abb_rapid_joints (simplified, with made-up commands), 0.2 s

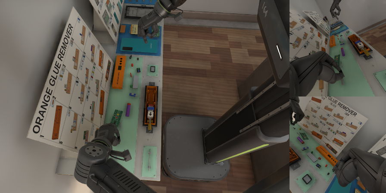R joints -15 58 -19 124 30 -41 36, 383 -233 127, 2 20 -98, 97 22 6, 0, tips 17 37 68, 14 40 105, 5 37 62, -8 34 56, -19 32 50. L joints 39 37 -64 72 96 -58 -58, 457 144 55, -25 -5 -97, -24 97 1, 2, tips 13 -30 104, 13 -50 104, 5 -38 53, -9 -36 47, -18 -35 43. Torso joints 922. Base. Camera 369 298 687, 1 -45 -89, -100 -6 2
T_ROB_R: MoveAbsJ [-15.4,57.5,-19.3,123.9,30.4,-41.3,36.2], v10, fine, tool0;
T_ROB_R: g_MoveTo 0.0;
T_ROB_R: Set_thumb [17.4,36.8,67.6];
T_ROB_R: Set_index [14.5,40.0,104.5];
T_ROB_R: Set_middle [5.3,36.7,62.4];
T_ROB_R: Set_ring [-8.3,34.1,55.7];
T_ROB_R: Set_little [-18.9,32.4,49.9];
T_ROB_L: MoveAbsJ [39.2,36.8,-64.0,72.1,95.8,-58.3,-57.7], v10, fine, tool0;
T_ROB_L: g_MoveTo 1.6;
T_ROB_L: Set_thumb [13.1,-29.7,104.1];
T_ROB_L: Set_index [13.2,-50.0,104.4];
T_ROB_L: Set_middle [5.5,-37.8,53.5];
T_ROB_L: Set_ring [-8.9,-36.2,47.3];
T_ROB_L: Set_little [-18.3,-35.0,43.2];
Set_torso [921.8];
Set_base [0.0,0.0,0.0];

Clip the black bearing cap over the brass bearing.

T_ROB_R: MoveAbsJ [-15.3,57.5,-19.4,123.9,30.4,-41.4,36.2], v10, fine, tool0;
T_ROB_R: Set_thumb [17.4,36.9,67.7];
T_ROB_R: Set_index [13.7,40.6,104.8];
T_ROB_R: Set_middle [5.7,36.2,62.3];
T_ROB_R: Set_ring [-8.4,33.8,56.1];
T_ROB_R: Set_little [-18.9,32.3,50.1];
T_ROB_L: MoveAbsJ [34.5,41.9,-64.4,83.7,88.7,-46.9,-39.1], v300, fine, tool0;
T_ROB_L: g_MoveTo 0.0;
T_ROB_L: Set_thumb [14.0,-37.5,101.7];
T_ROB_L: Set_index [14.2,-42.9,102.7];
T_ROB_L: Set_middle [5.5,-37.8,53.4];
T_ROB_L: Set_ring [-9.0,-36.4,47.0];
T_ROB_L: Set_little [-18.0,-34.9,43.2];
